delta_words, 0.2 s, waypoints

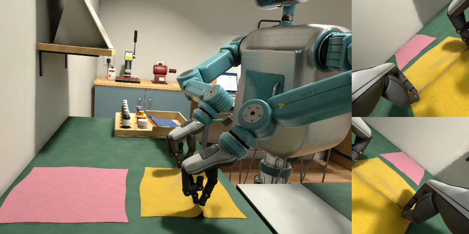R 38 305 721, 1 99 -10, -99 0 -17, 0, tips 16 31 125, 18 44 123, 6 45 62. L 71 305 531, -1 100 4, 99 0 17, 0, tips 15 -30 125, 18 -43 123, 6 -45 63. Base. Camera 1131, 2 22 97, 100 -9 0

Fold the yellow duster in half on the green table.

R right 2 up 14 away 1 tipaway 0t501522493i503484492m500499500 L right 2 up 14 near 1 tipaway 0t502478493i503515493m500500501
